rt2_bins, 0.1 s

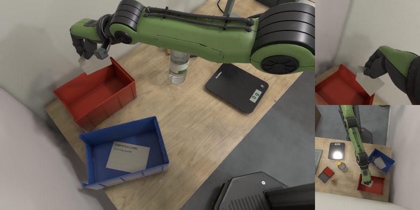R 725 -582 258, 31 -13 -94, 66 -68 31, 0, tips 15 42 124, 21 52 125, 4 49 125, -12 47 121. Camera 590 -147 671, -8 -48 -87, -98 19 -1

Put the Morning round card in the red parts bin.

0 128 128 120 128 128 128 254 128 128 128 128 128 128 128 128 128 128 128 128
